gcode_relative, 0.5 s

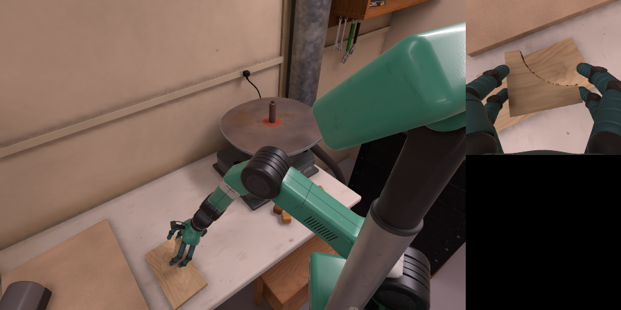R 147 650 112, -31 60 -74, 89 46 0, 88, tips 18 -52 146, 18 52 147, -18 56 146, -18 -56 146. Camera -266 283 956, 74 20 -64, 20 -98 -7

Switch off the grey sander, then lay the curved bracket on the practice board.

G91 G1 X-12.1 Y6.5 Z-24.6 A-0.2 B0.0 C1.9 S88.0
M100 (middle) 0.0 -3.1 -1.0
M100 (ring) 0.0 2.0 -1.0
